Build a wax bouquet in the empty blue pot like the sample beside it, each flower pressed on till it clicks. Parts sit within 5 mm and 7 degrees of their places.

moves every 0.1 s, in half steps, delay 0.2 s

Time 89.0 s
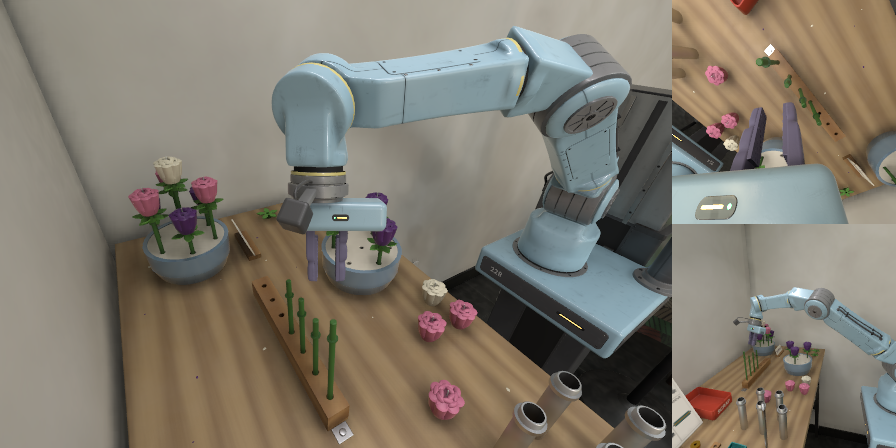C533 R496565326502594466400501497021e575514359

R500512502
R500504500
hold
hold
hold
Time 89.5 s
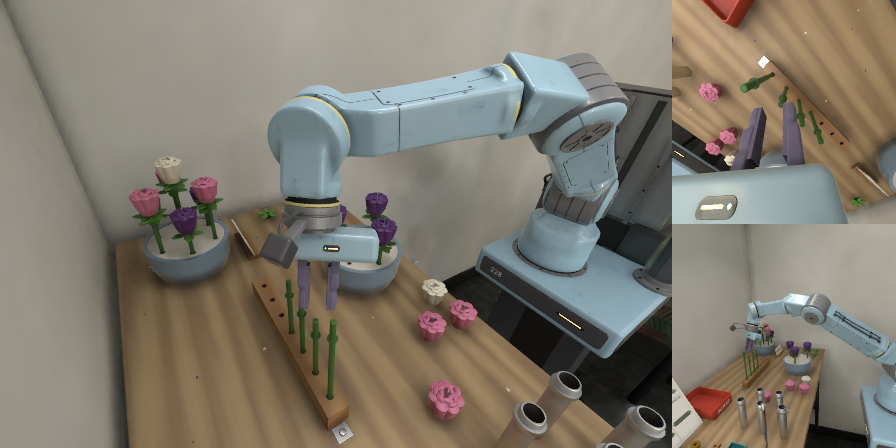C533 R493572321499594465400500505021e574518357

R498514500
R497528503
R497542503
R499546502
R500540500
R500528500
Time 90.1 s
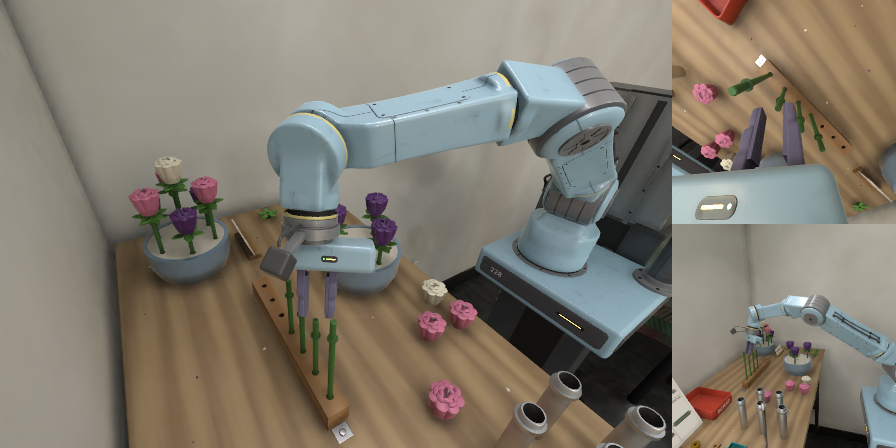C533 R493577322499594465400500505021e573519356

R502516500
R504508501500500502485
R504502501
R504500501
hold
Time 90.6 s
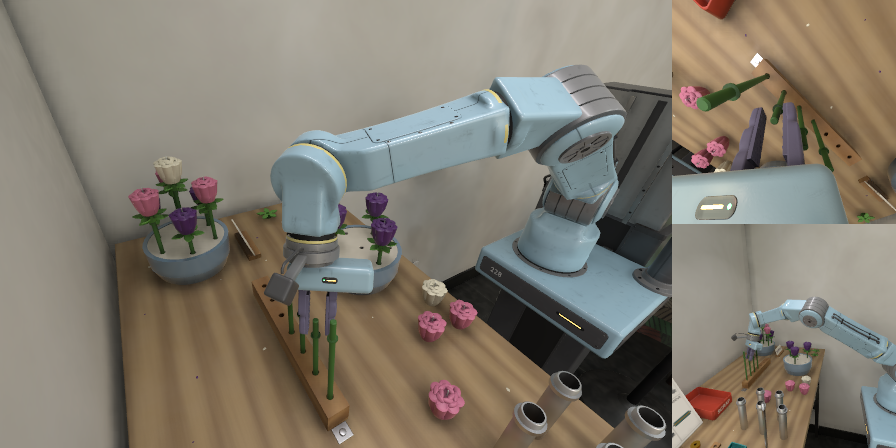C533 R493584321498594465400500505020e574520355

hold
hold
R500500500500500500497
hold
hold
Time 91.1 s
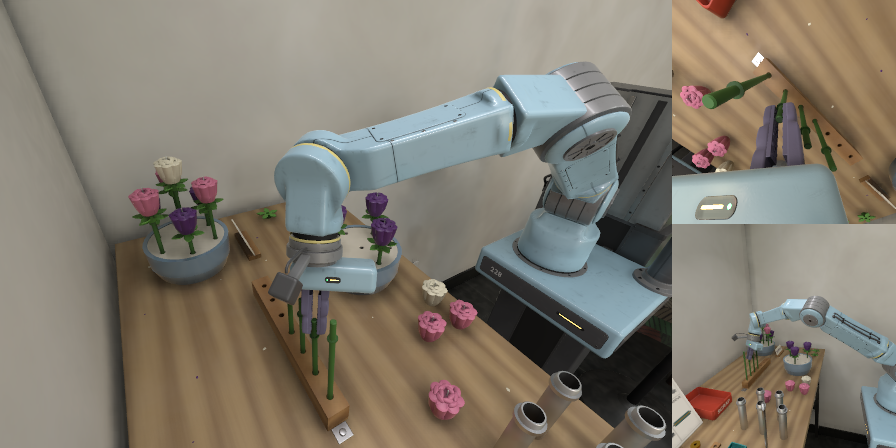C533 R494584322498594465400500505007e574520355

R498488499
R498470500
R501444504
R505422511
R515412527
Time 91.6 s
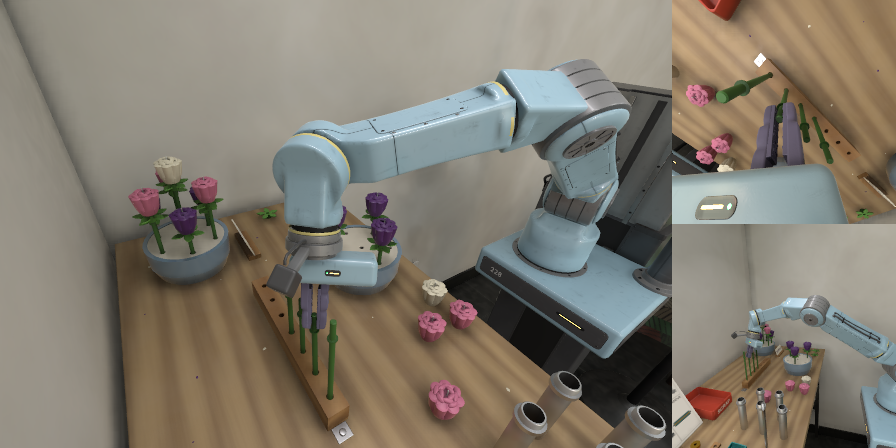C533 R494580321499594465400500505007e574519355

R525412543
R530416555
R533422562
R535428568
R538432571
